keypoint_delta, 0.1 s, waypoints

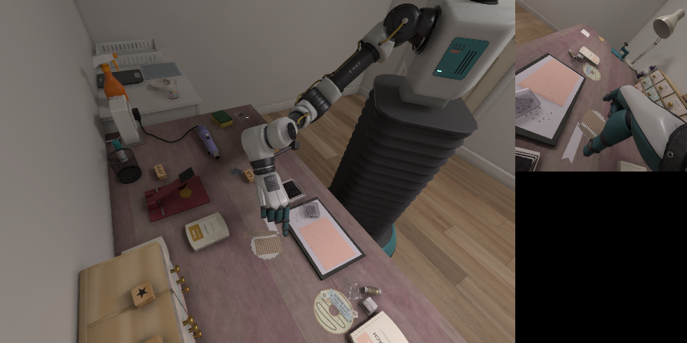R 81 551 362, 5 99 -13, 36 -14 -92, 68, tips 15 -10 124, 15 103 125, 6 44 74, -10 40 67, -21 39 59. Camera 635, 4 71 70, 100 -5 0

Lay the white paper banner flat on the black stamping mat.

R506545506502499489494501508t500506500i500495501m500500500r500501500l500500500
